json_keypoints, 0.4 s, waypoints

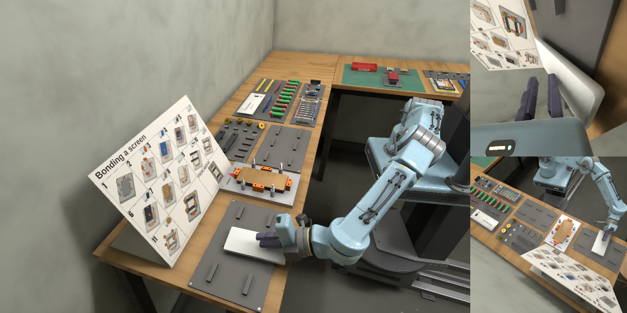R 598 589 31, 93 -9 -35, -35 4 -94, 17. Base. Camera 582 1012 619, 15 -79 -60, -99 -17 -3
{"arm": {"points": [486.2, 599.9, 73.6, 604.4, 588.0, 48.7, 591.5, 589.5, 14.0]}, "base": [0.0, 0.0, 0.000]}

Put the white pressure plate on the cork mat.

{"arm": {"points": [410.1, 635.7, 47.5, 530.9, 623.8, 50.4, 526.1, 624.3, 13.7]}}
